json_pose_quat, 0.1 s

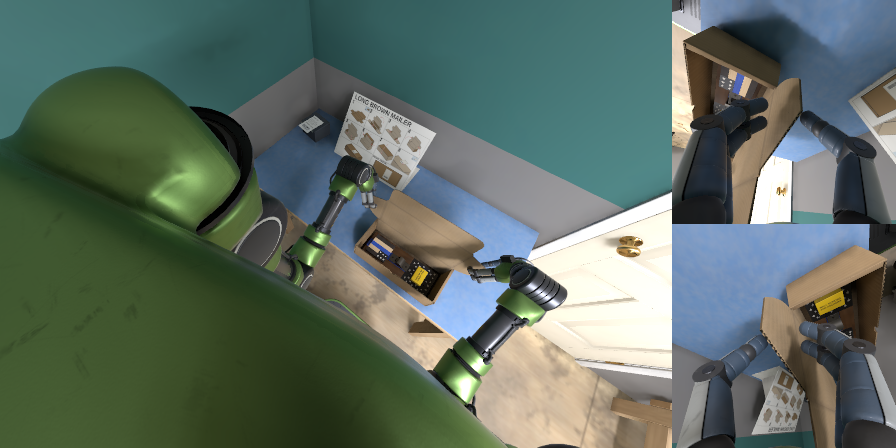R 528 -203 1050, 11 34 -93, -91 40 4, 35, tips 0 -27 146, 12 25 147, -12 26 147. L 523 224 1050, 11 -34 -93, 91 42 -4, 35, tips 0 27 145, 12 -25 146, -12 -26 147. Base. Camera 81 40 1778, 33 28 -90, 64 -77 0
{"right": {"position": [0.528, -0.203, 1.050], "rotation": [0.143, -0.534, 0.826, 0.114], "gripper": 0.035, "thumb": [0.000, -0.027, 0.146], "index": [0.012, 0.025, 0.147], "middle": [-0.012, 0.026, 0.147]}, "left": {"position": [0.523, 0.224, 1.050], "rotation": [0.142, 0.527, 0.830, -0.115], "gripper": 0.035, "thumb": [0.000, 0.027, 0.145], "index": [0.012, -0.025, 0.146], "middle": [-0.012, -0.026, 0.147]}, "base": [0.000, 0.000, 0.000]}

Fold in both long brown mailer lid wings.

{"right": {"position": [0.527, -0.203, 1.050], "gripper": 0.025, "thumb": [0.000, -0.022, 0.146], "index": [0.012, 0.019, 0.147], "middle": [-0.012, 0.020, 0.147]}, "left": {"gripper": 0.027, "thumb": [0.000, 0.023, 0.145], "index": [0.012, -0.020, 0.146], "middle": [-0.012, -0.021, 0.147]}}
